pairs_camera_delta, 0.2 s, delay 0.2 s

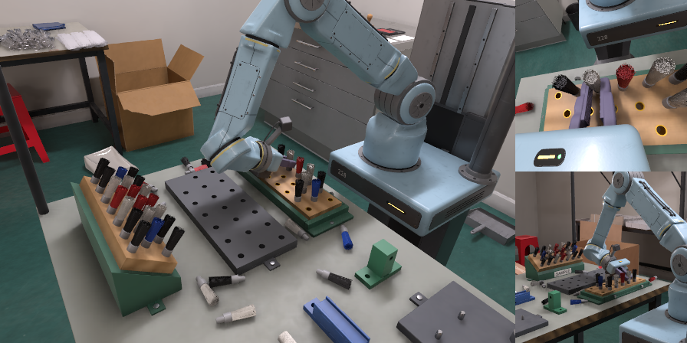R 75 -21 886, 73 12 68, 57 44 -69, 13. Base. Camera 1307, 3 -85 -53

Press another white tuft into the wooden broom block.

position x=+1 y=+0 z=-1 rotation rx=-0.3 ry=+0.2 rz=-0.4 grip=+12 | base forward=+0 left=+0 turn_left=+0.0
